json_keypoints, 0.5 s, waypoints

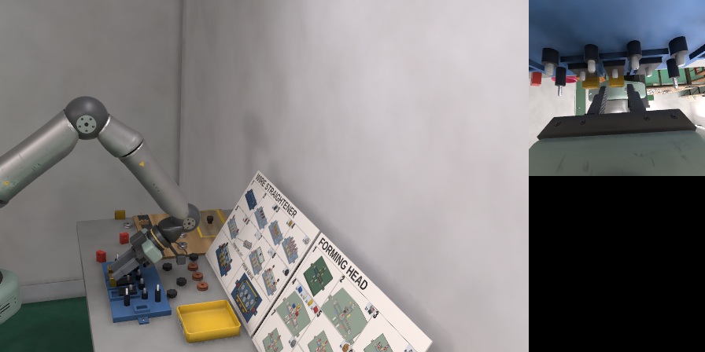R 227 -298 53, -48 64 -60, -80 -60 -1, 36. Base. Camera -945 -993 807, 91 25 -33, 29 -96 7
{"arm": {"points": [283.8, -375.6, 125.1, 249.0, -281.4, 53.7, 204.2, -315.2, 52.9]}, "base": [0.0, 0.0, 0.000]}

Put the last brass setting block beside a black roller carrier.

{"arm": {"points": [345.3, -345.6, 167.6, 303.1, -248.4, 105.3, 278.5, -288.9, 81.3]}}
